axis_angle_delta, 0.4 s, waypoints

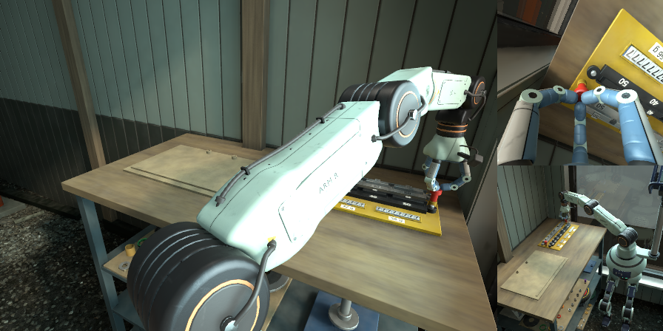R -324 -643 63, -5 0 -100, 100 2 -5, 7, tips 0 -13 133, 9 5 132, -10 6 133. Base. Camera -191 171 414, 43 -81 -40, -88 -47 0

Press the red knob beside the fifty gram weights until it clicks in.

position: 0.0 0.0 -1.4; gripper: 0.0; thumb: 0.0 0.7 0.0; index: -0.5 -0.3 0.0; middle: 0.5 -0.3 0.0
base: 0.0 0.0 0.0
